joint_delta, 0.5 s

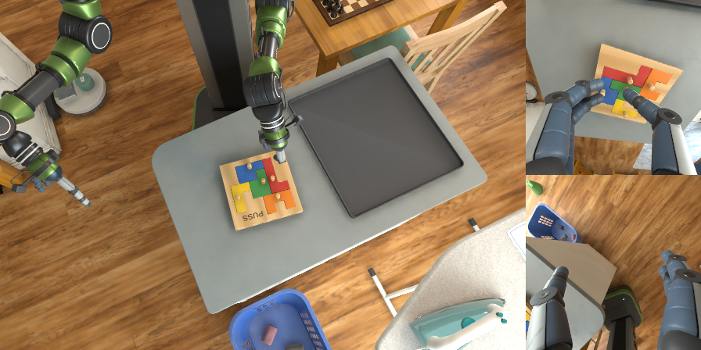R joints 23 19 86 47 -88 87, 639 -355 189, 33 -2 -94, -34 -93 -10, 126, tips 0 -75 146, 12 74 147, -12 74 147. L joints -4 -3 111 -18 -74 -148, 498 217 153, -1 -5 -100, 89 46 -3, 26, tips 0 22 145, 12 -22 147, -12 -21 147. Torso joints 824. Base. Camera 889 235 1110, -31 -5 -95, -1 100 -4

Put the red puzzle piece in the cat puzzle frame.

R499503495499502499500 L432208732363689669501t500500500i500501499m500500500 B500500500
